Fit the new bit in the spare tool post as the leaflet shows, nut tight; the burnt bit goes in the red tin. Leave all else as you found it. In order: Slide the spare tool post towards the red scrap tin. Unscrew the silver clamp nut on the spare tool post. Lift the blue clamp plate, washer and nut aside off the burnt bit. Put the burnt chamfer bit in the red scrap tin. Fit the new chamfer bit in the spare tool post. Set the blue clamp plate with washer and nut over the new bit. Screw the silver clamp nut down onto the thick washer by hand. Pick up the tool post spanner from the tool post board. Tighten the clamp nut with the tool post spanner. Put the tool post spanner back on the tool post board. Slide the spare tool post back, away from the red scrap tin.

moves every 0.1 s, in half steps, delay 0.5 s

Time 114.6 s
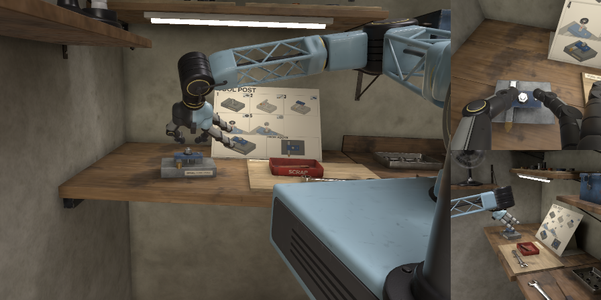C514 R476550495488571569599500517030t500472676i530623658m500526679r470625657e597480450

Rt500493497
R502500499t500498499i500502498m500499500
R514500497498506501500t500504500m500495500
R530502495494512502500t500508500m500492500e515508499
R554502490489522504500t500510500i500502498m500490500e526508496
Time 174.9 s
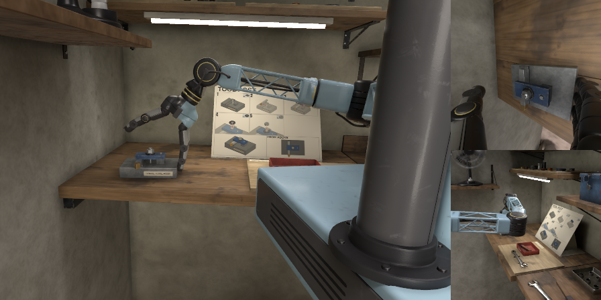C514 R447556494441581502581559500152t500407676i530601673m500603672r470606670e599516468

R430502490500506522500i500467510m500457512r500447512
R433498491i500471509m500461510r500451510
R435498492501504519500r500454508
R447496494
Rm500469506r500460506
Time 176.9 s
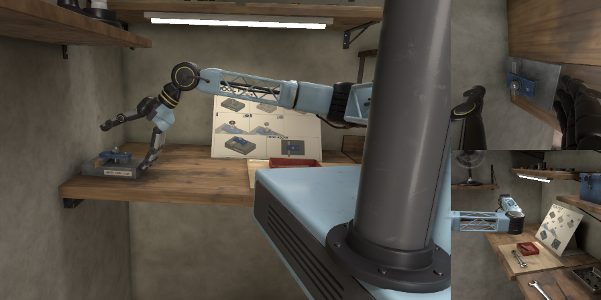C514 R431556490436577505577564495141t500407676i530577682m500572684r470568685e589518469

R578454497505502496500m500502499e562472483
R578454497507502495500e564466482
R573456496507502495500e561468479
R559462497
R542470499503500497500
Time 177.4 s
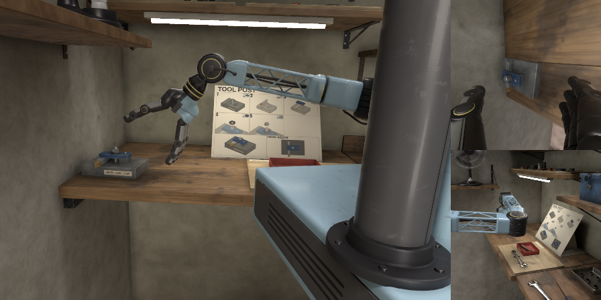C514 R450548490436576509576564496152t500408676i530590678m500589679r470586680e607514466

R523490500
hold
hold
hold
hold
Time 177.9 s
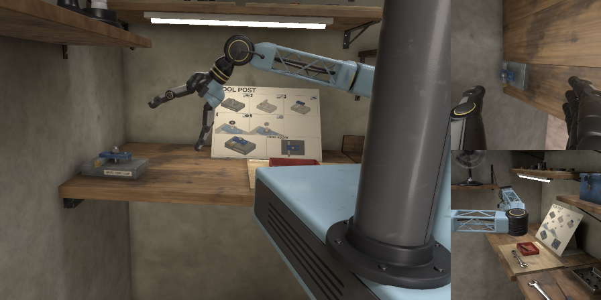C514 R469536489438577515578563498152t500407676i530590678m500591678r470590678e623507461

hold
hold
hold
hold
hold
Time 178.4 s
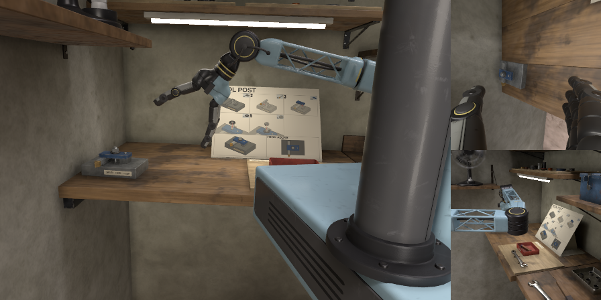C514 R472535489439578516579562498152t500407676i530590678m500591678r470590678e626505460

hold
hold
hold
hold
hold
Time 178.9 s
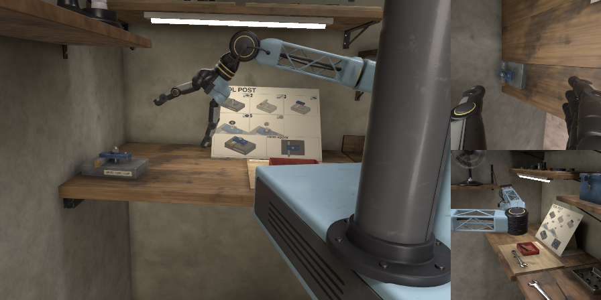C514 R472535489439578516579562498152t500407676i530590678m500591678r470590678e626505460

done
